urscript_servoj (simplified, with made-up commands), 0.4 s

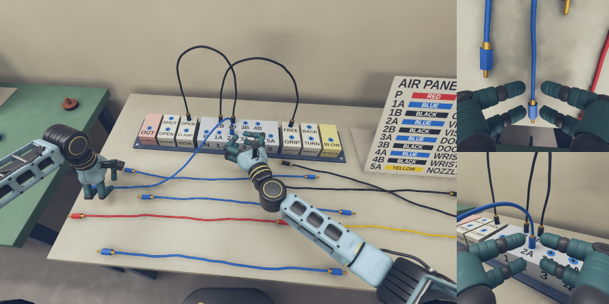R joints 13 22 -51 91 110 26 4, 568 -32 109, 93 34 -8, 35 -94 4, 15, tips 19 -16 109, 19 16 109, -19 16 109, -19 -16 109. L joints 30 60 -48 91 64 -77 24, 445 371 18, 0 0 -100, -100 -2 0, 16, tips 19 16 109, 19 -16 109, -19 -16 109, -19 16 109. Torso joints 754. Base. Head 0 54. Camera 126 1 644, 58 0 -81, 0 -100 0
right: servoj([0.2285, 0.3825, -0.8819, 1.5854, 1.9277, 0.4601, 0.0687])
right: rq_move(221)
right: set_thumb([0.019, -0.016, 0.109])
right: set_index([0.019, 0.016, 0.109])
right: set_middle([-0.019, 0.016, 0.109])
right: set_ring([-0.019, -0.016, 0.109])
left: servoj([0.5248, 1.0500, -0.8415, 1.5891, 1.1099, -1.3524, 0.4235])
left: rq_move(218)
left: set_thumb([0.019, 0.016, 0.109])
left: set_index([0.019, -0.016, 0.109])
left: set_middle([-0.019, -0.016, 0.109])
left: set_ring([-0.019, 0.016, 0.109])
set_torso([0.754])
set_base([0.000, 0.000, 0.0000])
set_head([0.0005, 0.9488])

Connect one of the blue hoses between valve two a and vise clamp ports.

right: servoj([0.2282, 0.3826, -0.8819, 1.5856, 1.9269, 0.4602, 0.0692])
right: rq_move(220)
right: set_thumb([0.019, -0.015, 0.109])
left: servoj([0.5034, 1.0082, -0.8608, 1.5253, 1.0778, -1.2987, 0.4047])
